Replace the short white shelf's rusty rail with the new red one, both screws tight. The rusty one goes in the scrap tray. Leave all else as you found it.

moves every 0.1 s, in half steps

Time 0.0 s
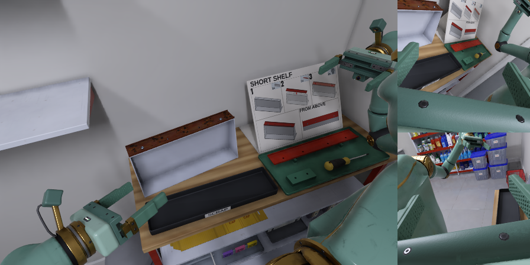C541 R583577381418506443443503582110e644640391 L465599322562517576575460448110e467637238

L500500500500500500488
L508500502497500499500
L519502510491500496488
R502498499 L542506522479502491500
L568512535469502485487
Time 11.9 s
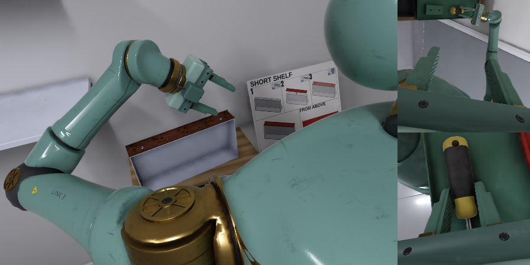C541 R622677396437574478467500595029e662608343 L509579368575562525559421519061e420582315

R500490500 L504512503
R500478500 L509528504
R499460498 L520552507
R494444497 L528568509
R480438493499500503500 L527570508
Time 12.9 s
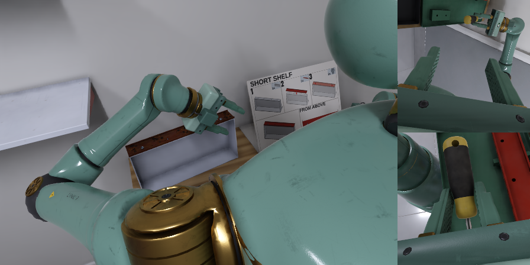C541 R603654392429566476468500595029e666604339 L516598371575562525559421519061e423592315

R394440474493500520500 L499500498499500498500
R395440476493500520500
R396438478493500520500 L500498500
R393438477494502522500e459546509
R393440477496502521500e450548509
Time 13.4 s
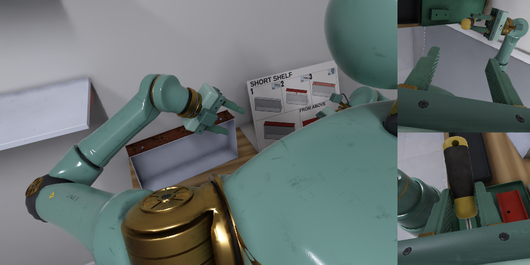C541 R575638386418551473468500595029e659613341 L516598371575561524558421519061e423592315

R395440476496500521500e446546514
R395438476495500519500e441542517
R396440478493500520500
R396440478493500520500
R400442478495502519500
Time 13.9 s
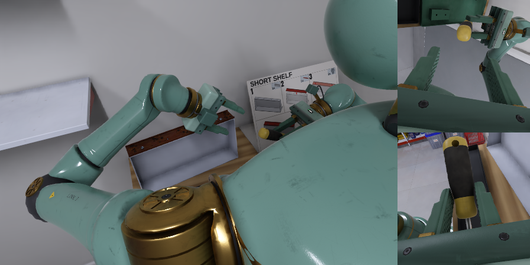C541 R550624380411536470468500595029e643623346 L516598371575561524558421519061e423592315

R417450482495502516500
R435462486496500514500
R461476492
R482488496500502504500
R495496498
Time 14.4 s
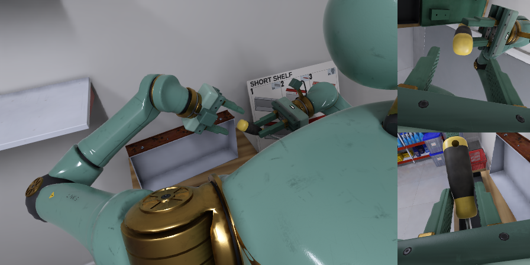C541 R532613377408524470469500595029e632627349 L516598371575561524558421519061e423592315

hold
R499498498
hold
L502500499
L507504501
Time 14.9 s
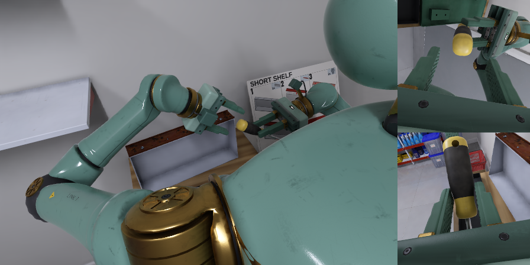C541 R532613377408524470469499595029e631628349 L516598371575561524558421519061e423592315

L514510504
R500500500 L524520510
L536530514
L545540519
L549542518
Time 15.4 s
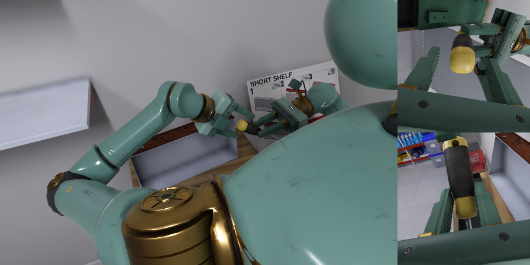C541 R532613377408524470469499595029e631628349 L525606375575561524558421519061e428596320

L544538517
L537532516
L525522511
L514512504
L504504500
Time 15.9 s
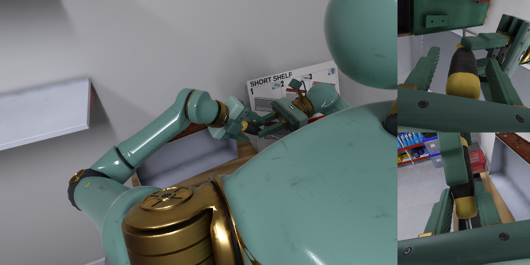C541 R532613377408524470469499595029e631628349 L532612378575561524558421519061e435601325

L502500499
hold
L500500500500500500460
L500500500500500500460
L499500498500500500460
L499498498500500500471
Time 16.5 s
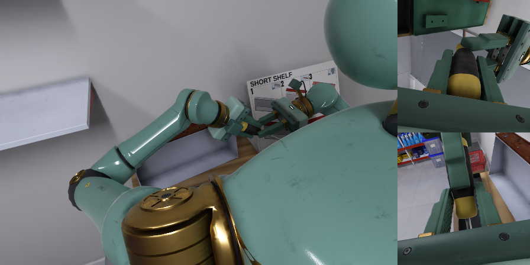C541 R532613377408524470469500595029e631628349 L532613378575561524558421519029e435601325

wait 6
L501498497
hold
hold
R500500500500500500526
hold
hold
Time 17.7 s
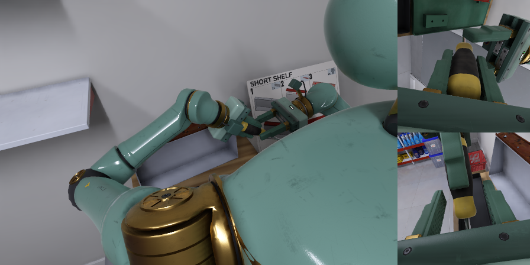C541 R532613377408524470469499595056e631628349 L532612378575561524558421519029e435601325

hold
R502498499
R507492501
R515486503e505498502
R532472507500500500503e514490504
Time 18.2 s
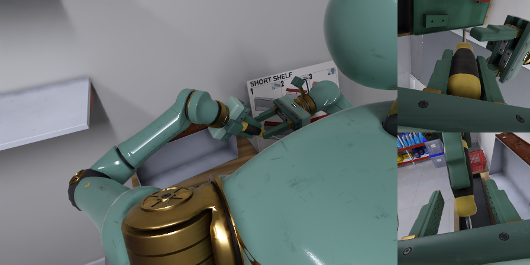C541 R534611377408524470469500595055e632627349 L532612378575561524558421519029e435601325

R546462513499500498516e525482509 L499496498
R561462519501502493500 L496490497
R571470524504506486530 L491482496
R584486531505512476500 L480464493501500502500
R593500535506516465526 L473450492504502503500
